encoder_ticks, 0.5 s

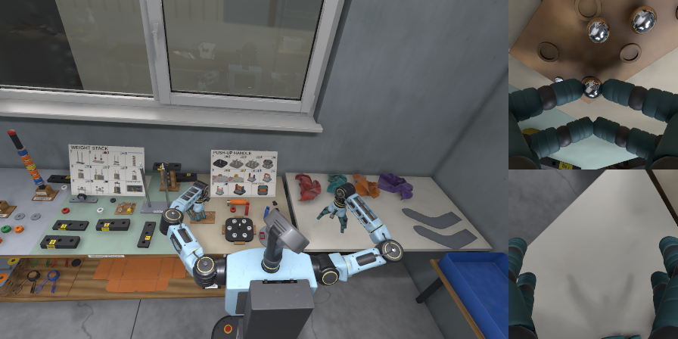R joints -21 99 43 113 -73 106 161, 378 -381 207, -1 0 -100, 65 76 -1, 112, tips 19 -66 131, 19 66 131, -19 66 131, -19 -66 131. L joints 95 42 -108 68 -86 90 -110, 539 336 21, -17 17 -97, -71 -70 0, 12, tips 19 13 109, 19 -15 109, -19 -6 108, -19 7 108. Torso joints 539. Base. Camera -457 186 1236, 76 -12 -64, -7 -99 10
1805,3176,2537,3334,1214,3255,3875,112,19,-66,131,19,66,131,-19,66,131,-19,-66,131,3129,2524,815,2825,1073,3077,797,12,19,13,109,19,-15,109,-19,-6,108,-19,7,108,539,0,0,2048

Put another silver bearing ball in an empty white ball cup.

1805,3176,2537,3334,1214,3255,3875,112,19,-66,131,19,66,131,-19,66,131,-19,-66,131,3152,2519,831,2957,1086,3101,931,0,19,12,108,19,-12,107,-19,-5,107,-19,5,107,539,0,0,2048
